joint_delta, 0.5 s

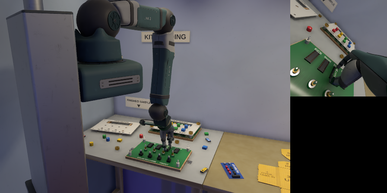R joints -21 82 109 -47 -4, 454 165 32, 2 -4 -100, 91 41 0, 22, tips 17 21 125, 15 70 125, 7 45 63. Torso joints 901. Base. Camera -223 -601 550, 56 79 -26, 81 -58 -1

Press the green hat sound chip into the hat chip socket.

R501484513503499503t500498500i500503500m500500500 B500500500
